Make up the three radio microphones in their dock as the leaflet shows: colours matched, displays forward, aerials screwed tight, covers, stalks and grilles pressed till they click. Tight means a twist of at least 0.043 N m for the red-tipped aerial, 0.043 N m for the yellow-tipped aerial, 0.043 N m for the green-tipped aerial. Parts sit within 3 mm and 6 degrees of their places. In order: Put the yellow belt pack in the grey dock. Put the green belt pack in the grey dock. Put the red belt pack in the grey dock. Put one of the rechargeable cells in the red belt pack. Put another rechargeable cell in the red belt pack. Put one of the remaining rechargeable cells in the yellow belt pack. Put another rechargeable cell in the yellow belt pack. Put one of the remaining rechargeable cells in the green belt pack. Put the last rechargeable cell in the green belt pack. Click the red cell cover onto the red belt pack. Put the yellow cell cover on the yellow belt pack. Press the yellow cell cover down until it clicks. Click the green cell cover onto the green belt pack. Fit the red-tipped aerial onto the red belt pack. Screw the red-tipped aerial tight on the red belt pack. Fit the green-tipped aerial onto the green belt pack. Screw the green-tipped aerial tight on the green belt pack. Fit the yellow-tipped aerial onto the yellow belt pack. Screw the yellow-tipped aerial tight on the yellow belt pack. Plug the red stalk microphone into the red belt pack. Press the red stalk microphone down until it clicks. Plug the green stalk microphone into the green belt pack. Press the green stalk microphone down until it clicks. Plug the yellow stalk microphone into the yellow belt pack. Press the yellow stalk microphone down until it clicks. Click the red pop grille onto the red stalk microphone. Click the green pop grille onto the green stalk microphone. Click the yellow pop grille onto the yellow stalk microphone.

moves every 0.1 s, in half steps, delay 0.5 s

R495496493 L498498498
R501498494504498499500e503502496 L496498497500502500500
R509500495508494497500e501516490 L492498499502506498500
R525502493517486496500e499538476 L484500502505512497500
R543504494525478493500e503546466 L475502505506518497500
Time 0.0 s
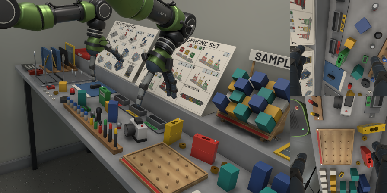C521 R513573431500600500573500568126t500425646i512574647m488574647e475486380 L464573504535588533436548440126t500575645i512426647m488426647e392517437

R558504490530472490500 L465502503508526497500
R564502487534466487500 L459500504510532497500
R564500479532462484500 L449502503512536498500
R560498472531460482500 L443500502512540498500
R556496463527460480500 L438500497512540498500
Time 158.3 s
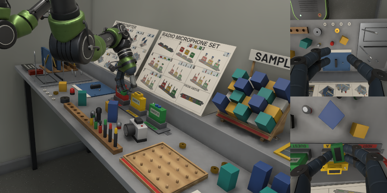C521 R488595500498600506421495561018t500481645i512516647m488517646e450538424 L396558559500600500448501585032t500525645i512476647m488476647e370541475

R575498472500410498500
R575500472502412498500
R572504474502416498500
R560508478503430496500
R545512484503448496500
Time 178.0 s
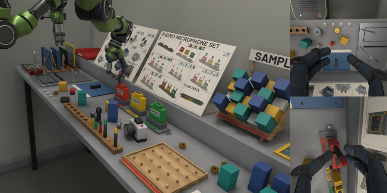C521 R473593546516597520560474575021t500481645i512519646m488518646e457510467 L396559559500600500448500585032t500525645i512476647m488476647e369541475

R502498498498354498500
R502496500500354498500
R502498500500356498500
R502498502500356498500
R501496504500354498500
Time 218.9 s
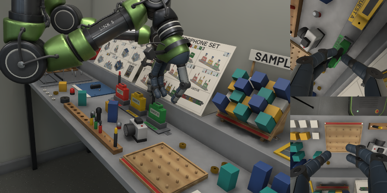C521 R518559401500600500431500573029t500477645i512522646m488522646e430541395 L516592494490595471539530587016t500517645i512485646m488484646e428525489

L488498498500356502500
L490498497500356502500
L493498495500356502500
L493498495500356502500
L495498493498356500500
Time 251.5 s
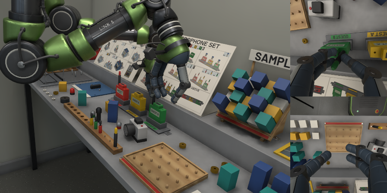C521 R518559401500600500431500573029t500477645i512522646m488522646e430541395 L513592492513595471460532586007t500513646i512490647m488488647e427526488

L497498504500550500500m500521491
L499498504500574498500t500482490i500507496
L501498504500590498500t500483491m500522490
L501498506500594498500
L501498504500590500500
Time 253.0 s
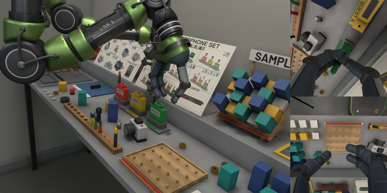C521 R518559401500600500431500573029t500477645i512522646m488522646e430541395 L514592494482595474552532579000t500505643i512499643m488492646e429524489

Lt500497499i500501499m500503499
L498500500500496500500t500504501i500494501m500497500
L498500500500488500500t500512502i500487502m500490501
L496498499500478500500t500514502i500485502m500488501
L494498499500464500500t500513502m500490501
L492498499500446500500t500509501
L492498497500426500500t500506500
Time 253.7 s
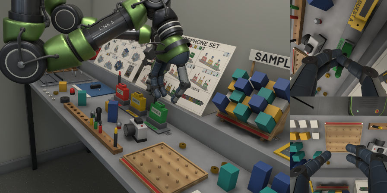C521 R518559401500600500431500573029t500477645i512522646m488522646e430541395 L514592494482595473554532578000t500504643i512497644m488495645e429524489

L492498497500408500500t500501500
L493498495500400500500t500498500
L492498497502402500500t500497500
L494498497502416500500
L496498497500434500500
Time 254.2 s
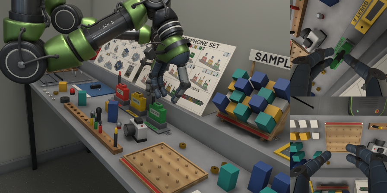C521 R518559401500600500431500573029t500477645i512522646m488522646e430541395 L514592493488595470534532588021t500521646i512482646m488482646e428525489

L496500499500456500500
L496500499500476502500
hold
L498498500500496500500
hold
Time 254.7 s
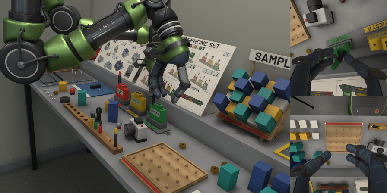C521 R518559401500600500431500573029t500477645i512522646m488522646e430541395 L513592492509595470473532591021t500519645i512482646m488482646e427526488

hold
Lt500496500i500504500m500504500
Lt500495500m500505500
L498498502500502500500i500505500
Lt500495500i500505500m500505500
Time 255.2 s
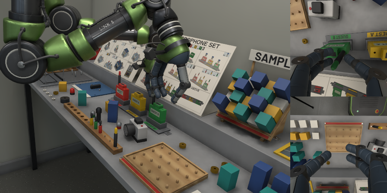C521 R518559401500600500431500573029t500477645i512522646m488522646e430541395 L513592492513595471460532586020t500519645i512482646m488482646e427526488

L498498500500502500500t500495500i500505500m500505500
L496498499500502500500t500495500i500505500m500505500
Lt500501500i500505500m500500499
L498498500500504500500i500505500m500499499
L498500500500510500500i500505500
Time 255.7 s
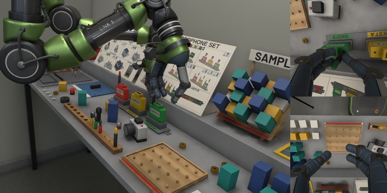C521 R518559401500600500431500573029t500477645i512522646m488522646e430541395 L514592492513595471460532586010t500514645i512487646m488487647e427526488

L498498502500518500500t500490497i500504498m500508498
L497498504500534500500t500482492i500509495m500514495
L499498504500550500500t500482492i500509495m500514495
L501498504500572498500t500490495i500503498m500513495
L501498504500590498500t500491496
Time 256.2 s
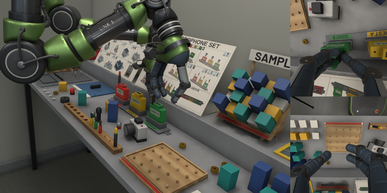C521 R518559401500600500431500573029t500477645i512522646m488522646e430541395 L514592492512595471463532587007t500514646i512494647m488487646e427526488

L501498504500594498500m500514495
L501500504500590500500t500490496i500502499
L501498504500576500500t500492497i500501500m500513495
L501498504500562498500t500494497i500499500m500511495
L500498502500548498500t500494498m500512495
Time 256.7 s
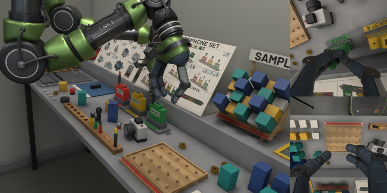C521 R518559401500600500431500573029t500477645i512522646m488522646e430541395 L514592493500595468498532595000t500509644i512499643m488488647e428525489

L500500502500536498500
Li500501500
L498498500500510500500
hold
hold
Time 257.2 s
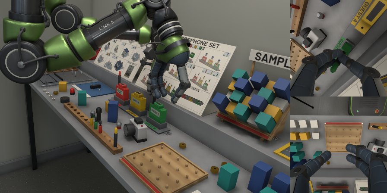C521 R518559401500600500431500573029t500477645i512522646m488522646e430541395 L514592494484595472547532583000t500508644i512498644m488488647e429524489

hold
L498500500500498498500t500496499m500509497
L496500499500492498500t500499500i500501500m500503499
L496500499500482500500t500501500i500499500m500499500
L494500499500468500500t500502500i500497500m500498500
L494498497498446500500t500504500i500496500m500497500
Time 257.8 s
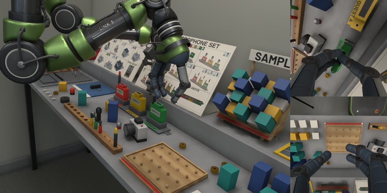C521 R518559401500600500431500573029t500477645i512522646m488522646e430541395 L514592494481595474554532578000t500508644i512498644m488489647e429524489

L492498497498426500500t500505500i500495500m500496499
L493498495500412500500t500509500i500489501m500494499
L493498495500408500500t500509501i500489502m500497500
L494498497500420500500i500491502
L494498497500436500500t500502500
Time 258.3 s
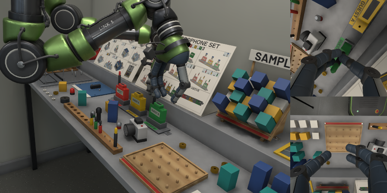C521 R518559401500600500431500573029t500477645i512522646m488522646e430541395 L514592494487595471541532586002t500510645i512496644m488486647e428525489

L496498499500460500500t500499500i500497501
hold
hold
hold
hold
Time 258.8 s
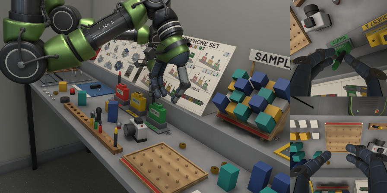C521 R518559401500600500431500573029t500477645i512522646m488522646e430541395 L514592493505595468487532594021t500521645i512484646m488482647e427526489

Lt500496500i500504500m500505500
Lt500495500i500505500m500506500
L498498502500502500500t500495500m500506500
Lt500495500i500505500m500506500
L498500502500502500500t500495500i500505500m500506500
L498500500500502500500t500501500i500505500m500501499
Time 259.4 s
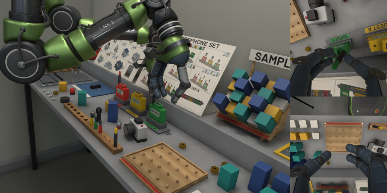C521 R518559401500600500431500573029t500477645i512522646m488522646e430541395 L514592492508595469479532592018t500518645i512483647m488483647e427526488

Lt500501500i500505500
L496498499500504500500i500505500
L498498502500510500500t500494498i500502499m500506498
L498498502500520500500t500486494i500507496m500512496
L500498502500538500500t500479490i500512493m500518493
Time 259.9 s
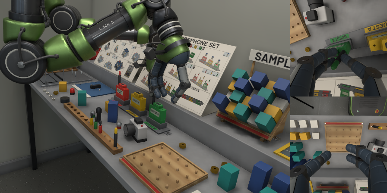C521 R518559401500600500431500573029t500477645i512522646m488522646e430541395 L514592493507595469480532593006t500513646i512491647m488488648e427526489

L499498504500558500500t500480489i500512493m500519491
L501498504500574500500t500482491m500521491
L501498504500584498500i500506497
L501498504500580498500t500484492m500522490
L499498504500570498500
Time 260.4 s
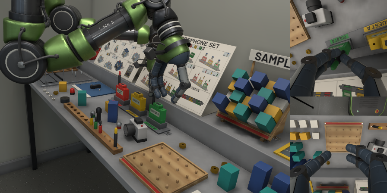C521 R518559401500600500431500573029t500477645i512522646m488522646e430541395 L514592493504595468486532594000t500510644i512497644m488488647e427525489

L500498502500554498500
L500498502500540498500
L500498500500526500500
L498498500t500486493i500505498m500519491
Lt500484492i500506497m500521490
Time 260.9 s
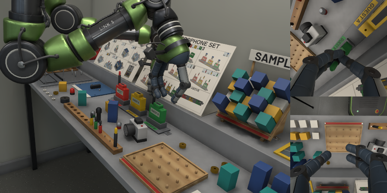C521 R518559401500600500431500573029t500477645i512522646m488522646e430541395 L514592493487595471539532586000t500508643i512501642m488489647e429525489

hold
hold
L496498499498496498500t500488494i500505497m500516493
L496498499498490500500t500496498i500502499m500506498
L496498499500480500500t500501500i500499500m500499500
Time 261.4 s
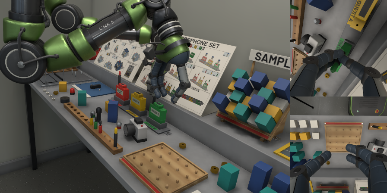C521 R518559401500600500431500573029t500477645i512522646m488522646e430541395 L514592494481595474554532578000t500508643i512501642m488489647e429524489

L496498499500466500500t500502500i500498500m500498500
L494500497500444500500t500503500i500496500m500497500
L492500497500420500500t500504500i500495500m500496499
L493500495500396500500t500509501i500487502m500495499
L493498495500378500500t500510501i500487503
L493498495500374500500t500510501i500489503m500498500
L493498495500384500500t500502501i500493502
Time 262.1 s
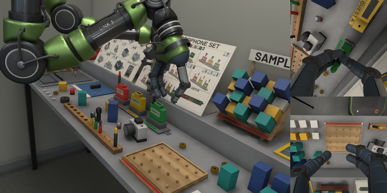C521 R518559401500600500431500573029t500477645i512522646m488522646e430541395 L514592494485595471543532584000t500510644i512500643m488487647e429525489

L495498495500406500500
L496498497500430502500t500497500i500498501
L496498499500456502500t500498500
hold
hold
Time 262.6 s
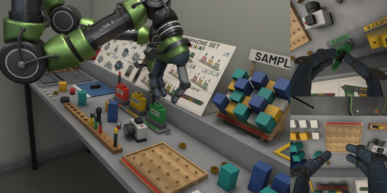C521 R518559401500600500431500573029t500477645i512522646m488522646e430541395 L514592492510595469473533591021t500522645i512485645m488482647e427526488

hold
hold
L498498500t500496500i500504500m500504500
Li500505500m500505500
L498498500500502500500t500495500i500505500m500505500
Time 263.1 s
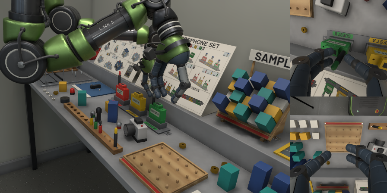C521 R518559401500600500431500573029t500477645i512522646m488522646e430541395 L514592492521595475439532573020t500519645i512482647m488482647e427526488

Lt500495500i500505500m500505500
Lt500495500i500505500m500505500
L498498502500502500500t500498500i500505500m500505500
L498498502500504500500t500501500i500505500m500500499
L498500502500506498500i500505500m500500499
L498500502500512498500t500491497i500505498m500508497
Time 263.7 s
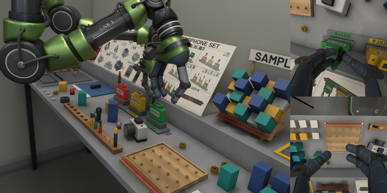C521 R518559401500600500431500573029t500477645i512522646m488522646e430541395 L514592492520595475439532573011t500515645i512487647m488486647e427526488

L498498502500522500500t500483492i500510494m500515494
L497498504500542500500t500477488i500513492m500519492
L499498504500564500500t500480489m500520491
L499498506500590500500t500483491
L501498506500612500500i500506497m500521491
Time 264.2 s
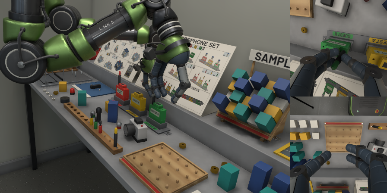C521 R518559401500600500431500573029t500477645i512522646m488522646e430541395 L514592492520595475441532574006t500514646i512494647m488487647e427526488

L501498508502618498500
L503498506502612498500
L501498506502594498500t500486494i500504498m500518492
L501498504500578498500t500493497i500500501m500513494
L500498502500560498500t500495498i500498501m500508497
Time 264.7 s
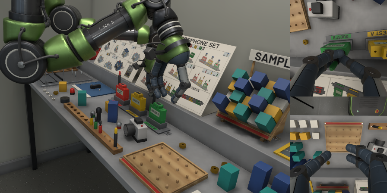C521 R518559401500600500431500573029t500477645i512522646m488522646e430541395 L514592492508595468476532591000t500508643i512501642m488488647e428525489

L502498502500544498500t500495498i500502500m500505498
L502498502500528500500t500493496i500504498m500506497
Lt500495498i500503499m500505498
Lt500493497i500504498m500507497
Lt500491495i500506497m500508496
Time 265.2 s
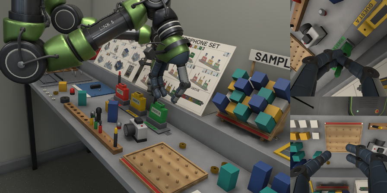C521 R518559401500600500431500573029t500477645i512522646m488522646e430541395 L514592493486595471541532585000t500505642i512499644m488495645e429524489

Lt500489494i500507496m500510495
Lt500488493i500509496m500511495
L498498500500496498500t500490495i500506497m500509496
L498498500500492500500t500501499i500497500m500500499
L496498499500484500500t500512503i500487503m500490501
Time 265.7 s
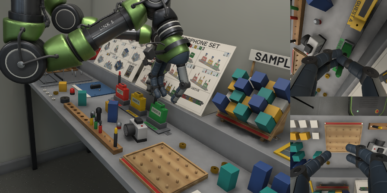C521 R518559401500600500431500573029t500477645i512522646m488522646e430541395 L514592494481595474555532577000t500504642i512498643m488495645e429524489

L496498499500474500500t500516504i500484503m500487502
L494498499500454500500i500487503m500487502
L492500497500432500500t500511502m500493501
L490500497500406500500
L491498495500384500500t500501500
L491498495500374500500t500498500
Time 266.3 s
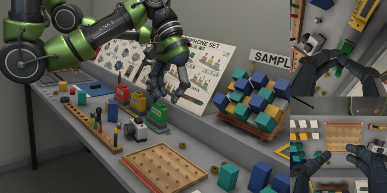C521 R518559401500600500431500573029t500477645i512522646m488522646e430541395 L514592494483595473549532581006t500512644i512489645m488488645e429524489

L493498495500376500500
L495498495500394500500m500501500
L496498497500416500500
L496498497500444500500
L498498500500468500500
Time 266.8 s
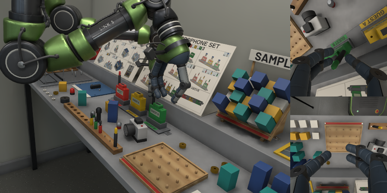C521 R518559401500600500431500573029t500477645i512522646m488522646e430541395 L514592493501595468498532595022t500521646i512482647m488481646e428525489

hold
hold
hold
hold
L496498499t500495500i500504500m500504500
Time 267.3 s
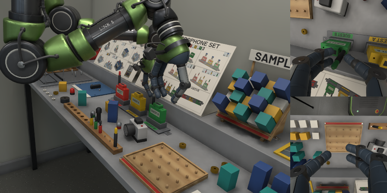C521 R518559401500600500431500573029t500477645i512522646m488522646e430541395 L514592492520595475442532575020t500519646i512482647m488482646e427526488

L494498499500502500500i500505500m500505500
Lt500494500i500505500
L496500499t500494500i500505500m500505500
L496500499500502500500t500494500i500505500m500505500
Lt500499500i500505500m500501500
L498498500500504500500i500505500m500500499
L498500500500506500500i500505500m500500499
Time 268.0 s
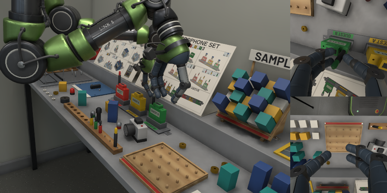C521 R518559401500600500431500573029t500477645i512522646m488522646e430541395 L514592492521595475439532573012t500515646i512486647m488486647e426526488

L498500500500512500500t500490496i500505497m500508497
L498498502500522500500t500482492i500510495m500514495
L497498504500542500500t500482492i500509495m500515495
L499498504500564500500t500486493i500505497m500515494
L499498506500590500500i500504498m500517494
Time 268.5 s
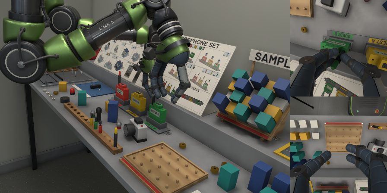C521 R518559401500600500431500573029t500477645i512522646m488522646e430541395 L513592492520595475440532574006t500513646i512493647m488487647e427526488

L501498506500612498500t500487493i500504498m500517493
L503500508500618498500t500486493i500505497m500518492
L503498506500612498500t500486493m500518492
L503498505500594498500t500489495i500504498m500517493
L501498504500578498500t500495498i500499500m500512495
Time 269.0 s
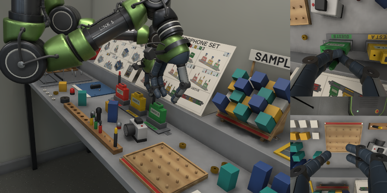C521 R518559401500600500431500573029t500477645i512522646m488522646e430541395 L513592492512595470462532587000t500508644i512500643m488487647e427526488

L502498502500560498500m500511496
L500500502500544498500
L500500500500528500500t500493497i500501500m500508497
L498500500
Lt500491496i500503499m500509496
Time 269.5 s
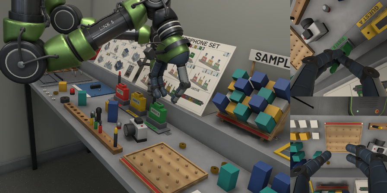C521 R518559401500600500431500573029t500477645i512522646m488522646e430541395 L514592493489595470532532589000t500507644i512500643m488489647e428525489

Lt500493497i500501500m500508497
Lt500491496i500503499m500509496
Lt500490495i500505498m500511495
L496498499500498498500t500492496i500503499m500510496
L496498499500494498500t500501499i500495501m500503498
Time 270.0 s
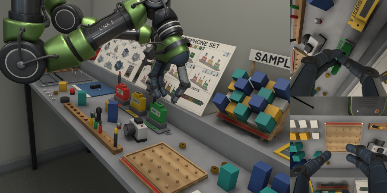C521 R518559401500600500431500573029t500477645i512522646m488522646e430541395 L514592494481595474554532578000t500506644i512498644m488490646e429524489

L496498499500486500500t500510502i500487503m500495500
L496498499500476500500t500513502i500485502m500492500
L496498499500458500500t500514503m500492501
L494500497500438500500t500510502m500495501
L492500497500418500500t500507501
L491498495500408500500t500501500
L492498497500412500500t500498500
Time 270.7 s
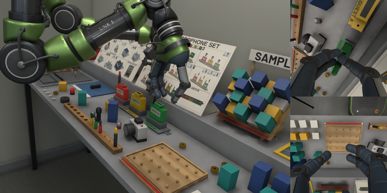C521 R518559401500600500431500573029t500477645i512522646m488522646e430541395 L514592494483595473552532579000t500508643i512493645m488489646e428525489

L494498497502426500500t500497499
L496498499502448500500
hold
L498498500500488500500t500499500
hold
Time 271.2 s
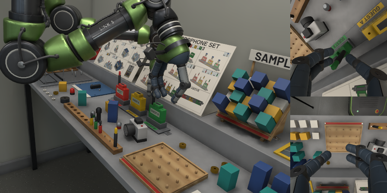C521 R518559401500600500431500573029t500477645i512522646m488522646e430541395 L513592493498595468506532594023t500522646i512482646m488482647e427526489

hold
hold
Lt500496500i500503501m500505500
L496498501t500495500i500504501m500506500
Lt500495500i500504500
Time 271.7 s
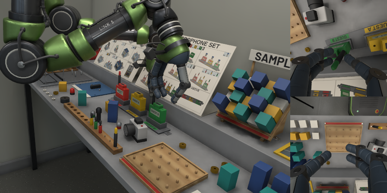C521 R518559401500600500431500573029t500477645i512522646m488522646e430541395 L513592492507595469479531593020t500519645i512482646m488482647e427526488

L496498501500502500500t500495500i500506500m500506500
Lt500495500i500506500m500506500
Lt500495500i500506500m500501499
L498500500500502500500t500501500i500506500
L498500500500504500500t500498499i500501499m500504498
L498498500500512500500t500490496i500506497m500511497
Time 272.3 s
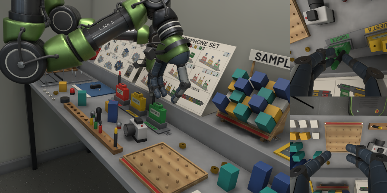C521 R518559401500600500431500573029t500477645i512522646m488522646e430541395 L513592492507595469479532592011t500514645i512486647m488487647e427526488

L498498502500520500500t500482492i500511494m500517494
L500498502500538500500t500477488i500515492m500520491
L500498502500556500500t500480489i500511495m500521491
L501498504500574498500m500522490
L501500504500584498500t500487494i500502499m500518492
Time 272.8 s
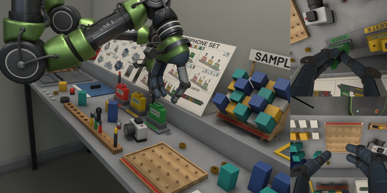C521 R518559401500600500431500573029t500477645i512522646m488522646e430541395 L513592493507595469480532593005t500512646i512493647m488487647e427526488

L501500504500580498500t500488494
L502500502500570500500t500486493i500503498m500519492
L500498502500554500500t500485492i500505497m500520491
L500498500500540498500t500483491i500506497m500522490
L498498500500526498500t500485493i500505498m500520491
